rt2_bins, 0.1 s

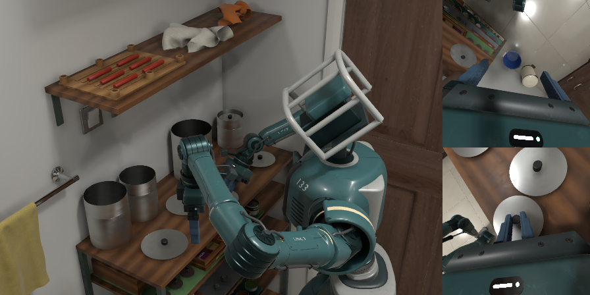R 360 -367 43, 49 37 -79, 61 -80 0, 17. L 380 171 329, 0 0 -100, 0 100 0, 110. Base. Camera 224 1253 1176, 7 -86 -50, -100 -7 -2

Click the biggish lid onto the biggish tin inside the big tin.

0 125 119 141 128 128 114 255 128 128 128 128 128 128 0 128 128 128
